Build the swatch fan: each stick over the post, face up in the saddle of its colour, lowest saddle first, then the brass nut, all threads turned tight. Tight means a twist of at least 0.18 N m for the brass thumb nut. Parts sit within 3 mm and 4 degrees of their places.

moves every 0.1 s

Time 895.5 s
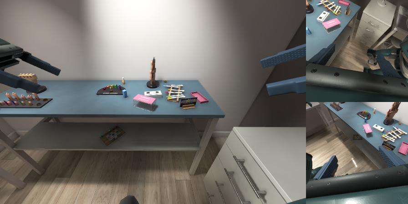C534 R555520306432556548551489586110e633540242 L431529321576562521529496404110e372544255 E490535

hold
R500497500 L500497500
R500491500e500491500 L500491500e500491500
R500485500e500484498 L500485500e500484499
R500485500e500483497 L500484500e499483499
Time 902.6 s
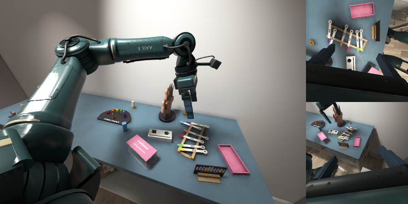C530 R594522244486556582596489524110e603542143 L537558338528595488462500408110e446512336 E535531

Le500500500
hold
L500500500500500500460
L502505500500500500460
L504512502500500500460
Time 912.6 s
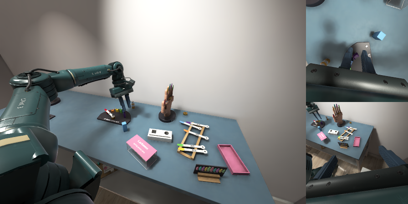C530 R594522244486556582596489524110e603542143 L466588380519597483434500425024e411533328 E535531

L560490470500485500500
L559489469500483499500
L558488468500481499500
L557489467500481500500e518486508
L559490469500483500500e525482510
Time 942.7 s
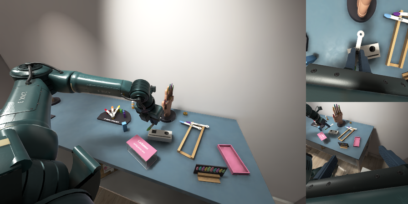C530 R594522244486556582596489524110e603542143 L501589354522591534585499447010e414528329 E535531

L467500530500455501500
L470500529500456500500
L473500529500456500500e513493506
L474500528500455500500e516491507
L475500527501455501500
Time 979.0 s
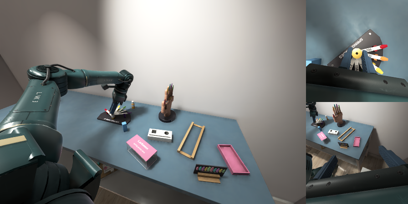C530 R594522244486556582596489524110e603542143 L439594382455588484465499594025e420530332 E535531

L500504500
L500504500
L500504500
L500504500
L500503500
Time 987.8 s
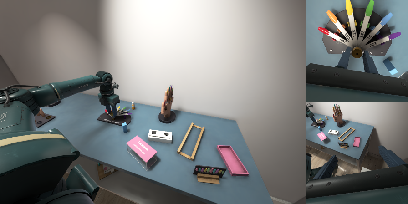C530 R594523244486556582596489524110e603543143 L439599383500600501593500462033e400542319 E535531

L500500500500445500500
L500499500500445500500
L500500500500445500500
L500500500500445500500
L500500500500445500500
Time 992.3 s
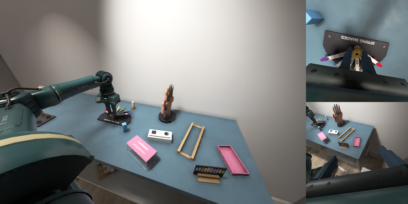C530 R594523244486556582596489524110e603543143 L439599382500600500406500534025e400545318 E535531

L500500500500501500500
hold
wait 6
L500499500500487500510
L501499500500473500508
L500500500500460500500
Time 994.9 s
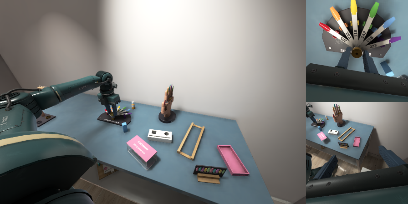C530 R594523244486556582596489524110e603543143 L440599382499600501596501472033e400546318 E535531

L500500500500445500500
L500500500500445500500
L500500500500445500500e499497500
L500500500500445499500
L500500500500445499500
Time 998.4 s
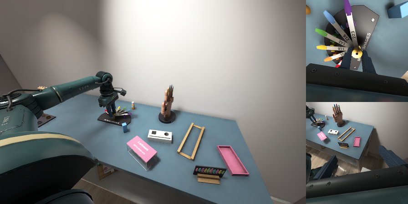C530 R594524244486556582596489524110e602543142 L440600382500600500476500403025e400546319 E535531

L500500500501556500500
L500500500501556500500
L500500500501556500500
L500500500501556500500
L500500500501554500500
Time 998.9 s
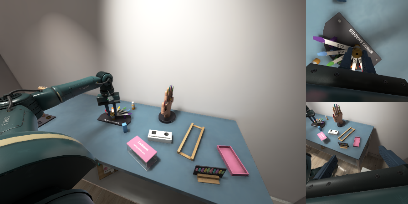C530 R594524244486556582596489524110e602543143 L439600382500600500404500472025e400546319 E535531

L500500500501546500500
L500500500500535500500
L500500500500519500500
hold
hold
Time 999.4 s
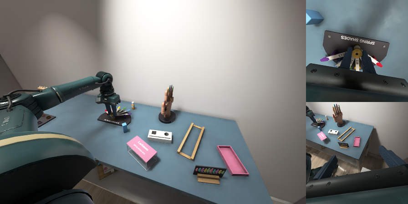C530 R594524244486556582596489524110e602543143 L439600382500600500406500534025e400547319 E535531

L500500500500488500510
L500500500500474500508
L500500500500460499500
L500499500501450499500
L500499500500445500500
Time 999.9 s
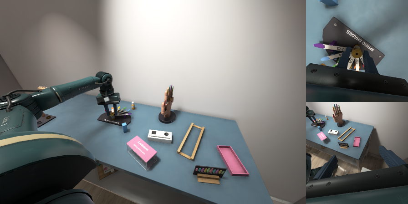C530 R594524244486556582596489524110e602543143 L439600382500600501402501480033e400546318 E535531

L500500500500445500500
L500501500500445500500
L500500500500445500500
L500500500500445499500
L500500500500445499500
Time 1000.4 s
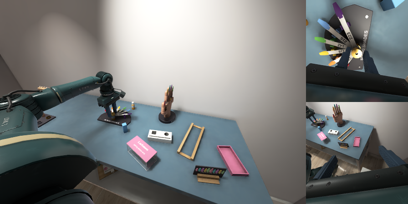C530 R594524244486556582596489524110e602543143 L439600382500600501466501406033e400547318 E535531

L500500500500445500500
L500500500500445500500
L500500500500445500500
L500500500500445500500
L500500500500445500500
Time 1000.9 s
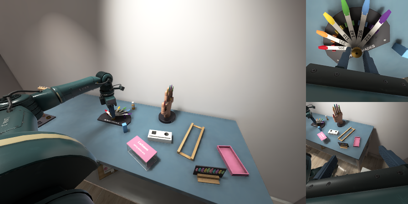C530 R594524244486556582596489524110e602543143 L439600382500600500563500422033e400547319 E535531

L500500500501445500500
L500500500501445500500
L500500500500445500500
L500500500500445499500
L500500500500445499500
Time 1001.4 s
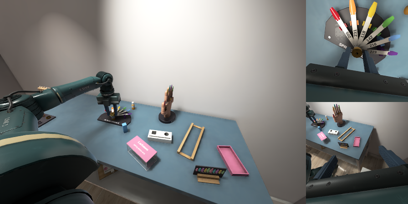C530 R594524244486556582596489524110e602543143 L439600382499600501599500512033e400547318 E535531

L500500500500445500500
L500500500500445500500
L500500500500445500500e499498500
L500500500500445500500
L500499500500445500500
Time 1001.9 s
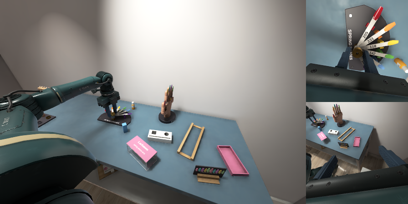C530 R594523244486556582596489524110e602543143 L439599382499600500541500591033e400547319 E535531

L500500500500445499500
L500500500500445499500
L500500500500447500500
L500500500500455500500
L500500500500468500467
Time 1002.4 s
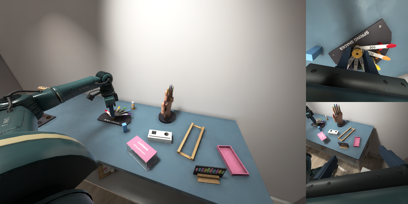C530 R594523244486556582596489524110e602543143 L439599382500600500449500586033e400547318 E535531

L500500500500488500500
L500500500500509500500
L501500500500531500500
L501500500500547500500
L501500500500554500500
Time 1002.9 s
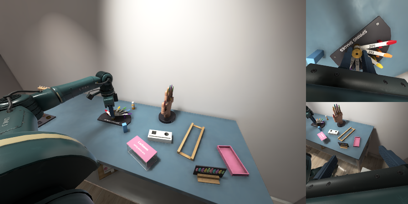C530 R594523244486556582596489524110e603543143 L439599383500600500474500597025e400547318 E535531

L501500499500556500500
L501500499500556501500
L501500499500556501500
L501500499500556501500
L501500499500556501500
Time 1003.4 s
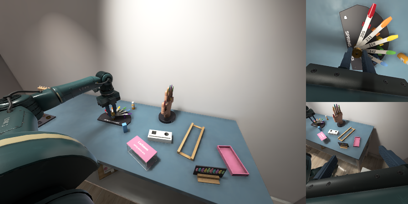C530 R594523244486556582596489524110e603543143 L439599383500600501570500572025e400547318 E535531

L500500499500555501500e499496501
L500500499499555501500
L500500499499555501500
L500500499500556501500
L500500499500556501500
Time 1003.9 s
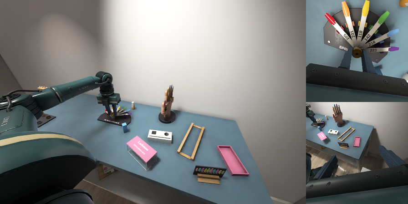C530 R594524244486556582596489524110e602543142 L440599383500600501597500477025e400547318 E535531

L500500499500556501500
L500500499500555501500
L500500499500555502500
L500500499501555502500
L499500499501556501500
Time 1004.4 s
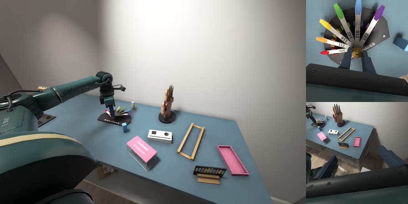C530 R594524244486556582596489524110e602543142 L440600383500600500541500409025e400547318 E535531

L499500499501556501500
L500500500501555501500
L500500500501555501500
L500500500501555500500
L500500500501555500500
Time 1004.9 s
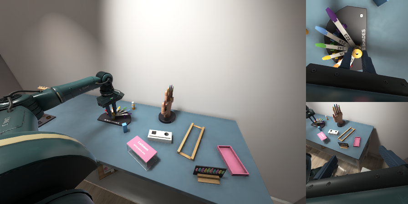C530 R594524244486556582596489524110e602543143 L440600382500600500435500424025e400547319 E535531

L500500500501556500500
L500500500501556500500
L500500500501554500500
L500500500500545500500
L500500500500534500500
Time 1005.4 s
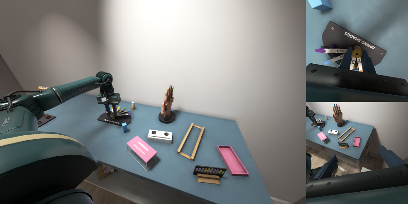C530 R594524244486556582596489524110e602543143 L439600382500600500401500511025e400547318 E535531

L500500500500519500500
hold
hold
L500500500500487500510
L500500500500473500508
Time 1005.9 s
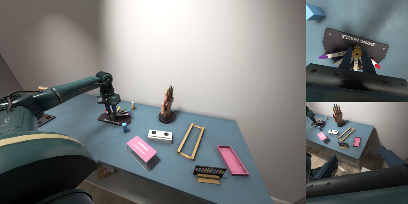C530 R594524244486556582596489524110e602543143 L439600382500600500402500521028e400547318 E535531

L500500500500461500500
L500500500500452500500
L500500500500447500500
L500500500501445500500
L500500500501445500500e498496500
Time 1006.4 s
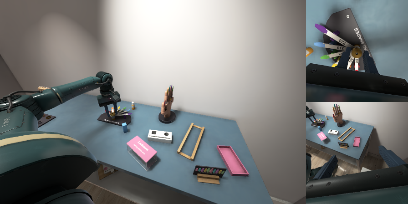C530 R594524244486556582596489524110e602543143 L439600382500600501422500438033e400547318 E535531

L500500500500445499500
L500500500500446499500
L500500500500446500500
L500500500500446500500
L500500500500445499500
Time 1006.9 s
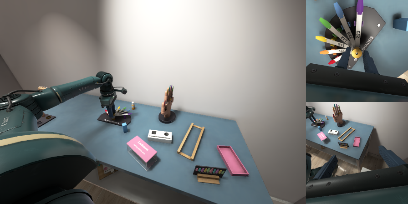C530 R594524244486556582596489524110e602543143 L440600382500600501511501401033e400547318 E535531

L499500500500445499500
L500500500500446500500
L500500500500446500500
L500500500500446500500
L500500500500446500500
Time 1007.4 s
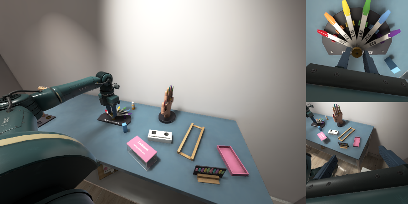C530 R594524244486556582596489524110e602543143 L439600382500600501585500447033e400547318 E535531

L500500500500445500500
L500500500500445500500
L500500500500446500500
L500500500500446500500
L500500500501445500500
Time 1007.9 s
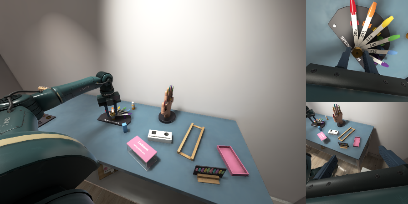C530 R594524244486556582596489524110e602543143 L439600382499600500590501544033e400547319 E535531

L500500500501446500500
L500500500500446499500
L500500500500446499500
L500500500500445500500
L500500500500445500500
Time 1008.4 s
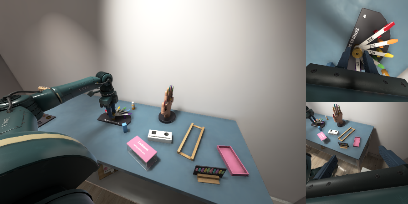C530 R594524244486556582596489524110e602543143 L439600382500600500500500600033e400547318 E535531

L500500500500447499500e499498500
L500500500500456499500
L500500500500468500467
L500500500500488500500
L500500500500509500500
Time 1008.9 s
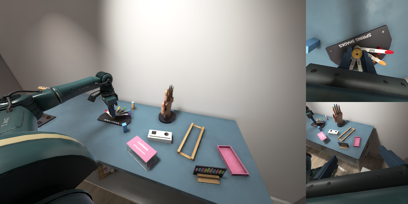C530 R594524244486556582596489524110e602543143 L439600382500600501439500579026e400547318 E535531

L501500500500531500500
L501500500499547500500
L501500500500555501500
L500500499500556501500
L501500499500556500500
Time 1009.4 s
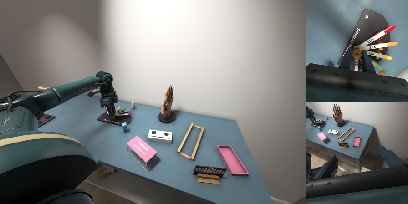C530 R594524244486556582596489524110e602543142 L439600383500600500513500599025e400547318 E535531

L501500499500557500500
L500500499500558501500
L500500499500558501500
L500500499499558501500
L500500499499558501500
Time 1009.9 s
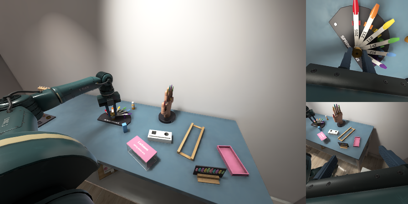C530 R594524244486556582596489524110e602543143 L439600382499600501591500541026e400547318 E535531

L500500500500559500500
L500500500500558500500e498497499
L500500500500558501500
L500500500500558501500
L500500500500558500500
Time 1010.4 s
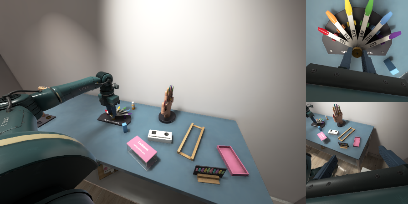C530 R594524244486556582596489524110e602543143 L439600382499600501582501443026e400547318 E535531

L500500500500559500500
L500500500500558500500
L501500500500558501500
L501500500500559501500
L501500499500557501500
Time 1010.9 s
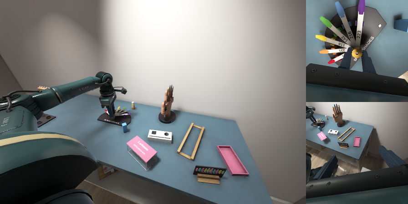C530 R594524244486556582596489524110e602543143 L439600383500600501493501400026e400547318 E535531

L500500499500558500500
L500500499499558500500
L500500500500558501500
L500500500500559501500
L499500500500558500500
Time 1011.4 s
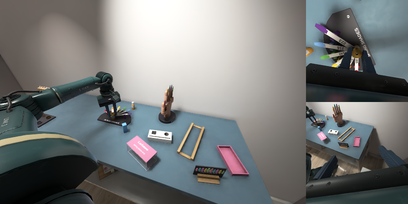C530 R594524244486556582596489524110e602543143 L439600383500600501411500454026e400547318 E535531

L500500500500557500500
L500500500500548501500
L500500500500535501500
L500500500500522500500
L500500500500510500500
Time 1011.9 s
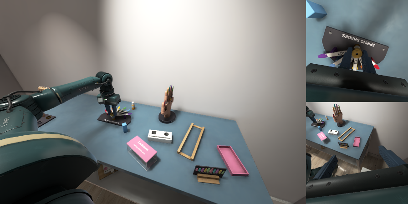C530 R594524244486556582596489524110e602543143 L439600382500600501403500524025e400547318 E535531

hold
hold
L500500500500502500519
hold
hold
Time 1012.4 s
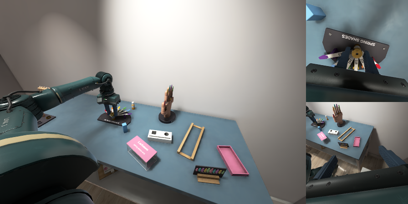C530 R594524244486556582596489524110e602543143 L439600382500600500404500526040e400547318 E535531

hold
L500498500
L500494500
L500488500
L500480499e500495502
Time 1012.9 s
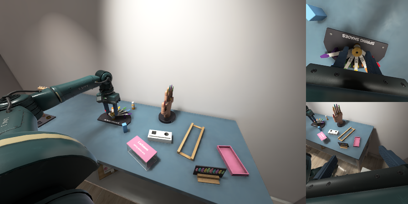C530 R594524244486556582596489524110e602543143 L439597382500600501404500527044e400547318 E535531

L501473496501497500500e497492498
L504467490503493500500
L506465482505487499500
L509466475507482499500
L510467471509479499500
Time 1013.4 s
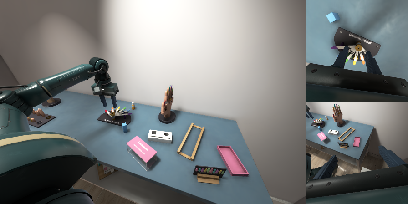C530 R594524244486556582596489524110e602543142 L442580375500600508400499509044e396542314 E535531

L511468469509478499500
L510469470509478500500
L509471472508479501500
L507477477507483501500
L504485485504489501500
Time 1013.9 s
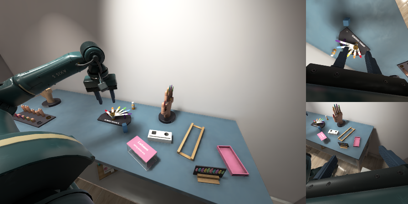C530 R594524244486556582596489524110e602543143 L447564360493597524404500472044e392539309 E535531

L502492492502494501500
hold
hold
hold
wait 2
L501500500
